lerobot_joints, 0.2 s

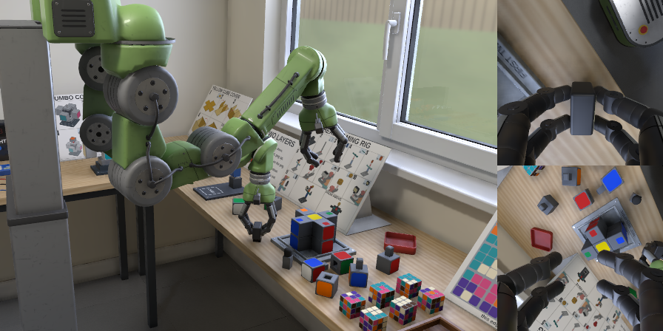R joints -10 -3 89 45 122 145 -20, 575 -111 309, 33 6 -94, -84 48 -26, 37, tips 18 -26 146, 18 26 147, -18 26 146, -18 -27 146. L joints -17 -6 44 69 129 137 113, 481 74 40, 0 0 -100, -84 55 0, 18, tips 19 19 146, 18 -15 145, -18 -15 146, -18 19 146. Torso joints 668. Base. Camera -135 -1143 680, 41 86 -31, 91 -42 3
{"right_j1.pos": -9.8, "right_j2.pos": -2.7, "right_j3.pos": 89.4, "right_j4.pos": 44.6, "right_j5.pos": 122.1, "right_j6.pos": 145.4, "right_j7.pos": -19.9, "right_grip.pos": 29, "right_thumb_x.pos": 18.1, "right_thumb_y.pos": -26.3, "right_thumb_z.pos": 146.5, "right_index_x.pos": 18.4, "right_index_y.pos": 26.5, "right_index_z.pos": 146.9, "right_middle_x.pos": -18.4, "right_middle_y.pos": 26.3, "right_middle_z.pos": 146.3, "right_ring_x.pos": -18.4, "right_ring_y.pos": -27.0, "right_ring_z.pos": 146.5, "left_j1.pos": -17.2, "left_j2.pos": -5.6, "left_j3.pos": 43.7, "left_j4.pos": 69.1, "left_j5.pos": 128.6, "left_j6.pos": 136.6, "left_j7.pos": 112.7, "left_grip.pos": 14, "left_thumb_x.pos": 18.6, "left_thumb_y.pos": 19.0, "left_thumb_z.pos": 145.8, "left_index_x.pos": 18.4, "left_index_y.pos": -15.2, "left_index_z.pos": 145.5, "left_middle_x.pos": -18.4, "left_middle_y.pos": -15.4, "left_middle_z.pos": 145.7, "left_ring_x.pos": -18.4, "left_ring_y.pos": 18.7, "left_ring_z.pos": 145.8, "t1.pos": 667.7, "forward.pos": 0.0, "left.pos": 0.0, "turn_left.pos": 0.0}

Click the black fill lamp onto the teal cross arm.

{"right_j1.pos": -9.8, "right_j2.pos": -2.7, "right_j3.pos": 89.4, "right_j4.pos": 44.7, "right_j5.pos": 122.1, "right_j6.pos": 145.4, "right_j7.pos": -19.9, "right_grip.pos": 29, "right_thumb_x.pos": 18.1, "right_thumb_y.pos": -26.2, "right_thumb_z.pos": 146.5, "right_index_x.pos": 18.4, "right_index_y.pos": 26.4, "right_index_z.pos": 147.0, "right_middle_x.pos": -18.4, "right_middle_y.pos": 26.6, "right_middle_z.pos": 146.4, "right_ring_x.pos": -18.4, "right_ring_y.pos": -26.9, "right_ring_z.pos": 146.5, "left_j1.pos": -17.2, "left_j2.pos": -6.0, "left_j3.pos": 45.7, "left_j4.pos": 68.8, "left_j5.pos": 126.9, "left_j6.pos": 138.9, "left_j7.pos": 111.0, "left_grip.pos": 2, "left_thumb_x.pos": 18.6, "left_thumb_y.pos": -11.1, "left_thumb_z.pos": 129.1, "left_index_x.pos": 18.4, "left_index_y.pos": 24.8, "left_index_z.pos": 119.5, "left_middle_x.pos": -18.4, "left_middle_y.pos": 25.6, "left_middle_z.pos": 119.7, "left_ring_x.pos": -18.4, "left_ring_y.pos": -23.6, "left_ring_z.pos": 119.3, "t1.pos": 667.8, "forward.pos": 0.0, "left.pos": 0.0, "turn_left.pos": 0.0}
